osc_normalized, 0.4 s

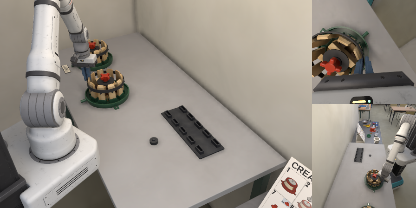R 477 321 97, 1 -1 -100, -50 87 -1, 7. Base. Camera -313 -759 896, 62 51 -60, 62 -78 -2

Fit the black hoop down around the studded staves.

[0.003, 0.002, 0.227, 0.000, 0.000, 0.000, 0.85, 0.000, 0.000, 0.000]
